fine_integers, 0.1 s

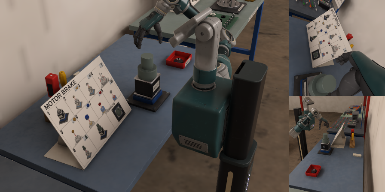R 417 -303 1076, 1 0 -100, 61 80 0, 91, tips 15 -6 124, 24 99 125, 6 100 125, -10 40 66, -21 40 59. Base. Camera -275 972 1803, 41 -71 -57, -88 -48 -2
41741,-30326,107554,10018,29658,18,9061,1524,-610,12413,2377,9925,12507,637,9979,12495,-988,4010,6617,-2110,3963,5931,0,0,0

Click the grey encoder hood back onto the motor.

38918,-28469,109258,10014,29694,10,9100,1542,-615,12416,2383,9980,12504,640,10007,12507,-993,4009,6598,-2111,3863,5931,5,-12,-3
